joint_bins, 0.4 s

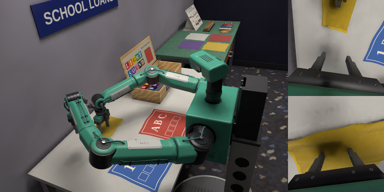R joints 102 -1 -112 57 -68 78 -126, 700 56 16, -1 0 -100, -2 -100 0, 69. L joints 106 38 -94 78 101 -98 -51, 683 264 153, 0 0 -100, -100 2 0, 60. Torso joints 462. Base. Camera -70 1022 961, 37 -77 -52, -91 -40 -7

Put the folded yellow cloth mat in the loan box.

126 128 128 127 127 127 128 161 128 128 128 127 128 128 128 139 128 128 128 128
